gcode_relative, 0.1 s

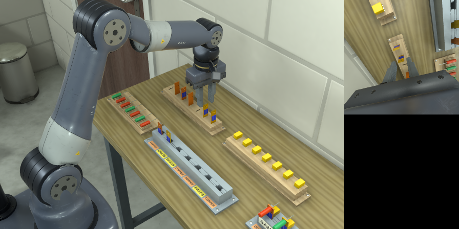R 565 18 88, 0 0 -100, -99 13 0, 30. Base. Camera -112 -703 827, 47 62 -62, 77 -63 -4

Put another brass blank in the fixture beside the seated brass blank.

G91 G1 X0.5 Y0.0 Z-5.1
